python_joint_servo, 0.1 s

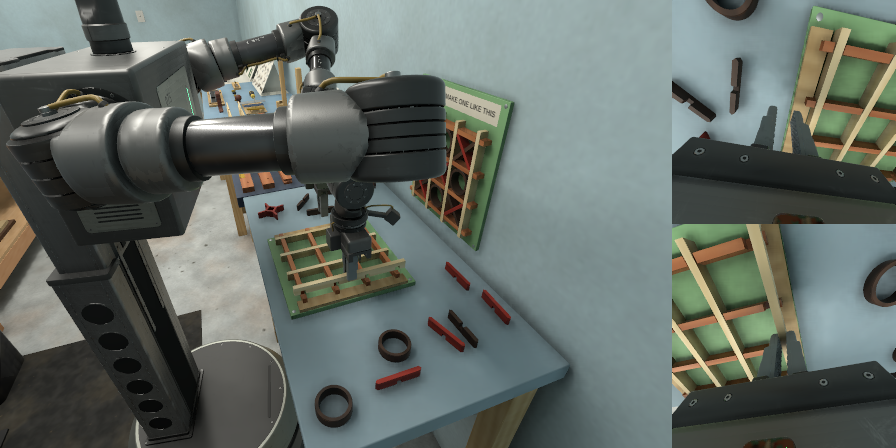R joints 99 21 -114 120 -68 -4 -2, 437 -151 68, 0 0 -100, 17 -99 0, 9. L joints 104 13 -124 123 -57 -5 22, 414 128 60, 0 0 -100, 11 -99 0, 20. Torso joints 717. Base. Camera 335 -702 563, 11 83 -55, 99 -16 -3
right.servo_j([1.720, 0.361, -1.984, 2.100, -1.191, -0.062, -0.043])
right.gripper.move(0.009)
left.servo_j([1.816, 0.226, -2.161, 2.153, -0.994, -0.085, 0.376])
left.gripper.move(0.020)
torso.move(0.717)
base.move(0.000, 0.000, 0.000)

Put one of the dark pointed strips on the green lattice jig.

right.servo_j([1.714, 0.328, -1.977, 2.079, -1.190, -0.058, -0.029])
right.gripper.move(0.000)
left.servo_j([1.825, 0.374, -2.206, 2.206, -0.992, -0.118, 0.240])
